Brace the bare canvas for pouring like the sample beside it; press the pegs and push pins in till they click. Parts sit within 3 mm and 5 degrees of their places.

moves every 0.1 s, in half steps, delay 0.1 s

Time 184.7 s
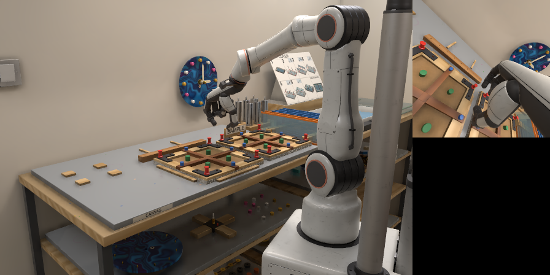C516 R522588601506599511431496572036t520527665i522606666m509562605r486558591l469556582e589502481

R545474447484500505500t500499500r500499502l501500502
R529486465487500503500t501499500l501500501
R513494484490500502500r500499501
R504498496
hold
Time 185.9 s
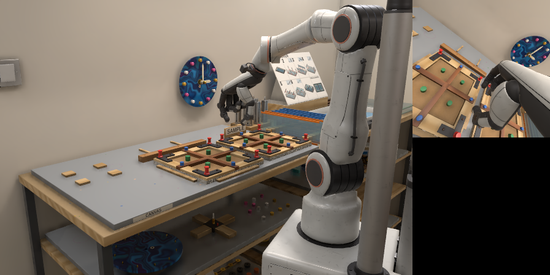C516 R530583590500600500431500572037t522526665i521607667m509562605r486557593l470556584e591503474

hold
hold
hold
hold
hold
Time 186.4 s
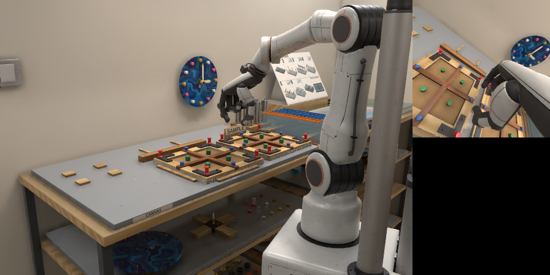C516 R530583590500600500431500572037t522526665i521607667m509562605r486557593l470556584e591503474

hold
hold
hold
hold
hold
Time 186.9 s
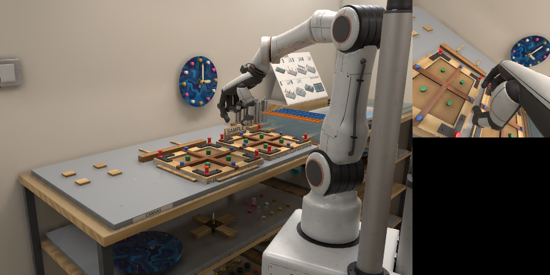C516 R530583590500600500431500572037t522526665i521607667m509562605r486557593l470556584e591503474

done
